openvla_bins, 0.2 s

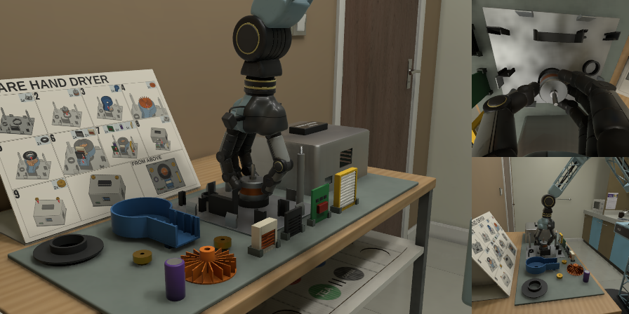R 39 49 985, -3 96 28, -76 -21 62, 46, tips 0 -30 174, 30 22 176, 0 39 179, -30 22 176. Camera 339, -1 -97 -24

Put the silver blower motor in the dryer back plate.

129 132 130 128 128 128 53 128 128 128 128 128 128 128 128 128 128 128 128
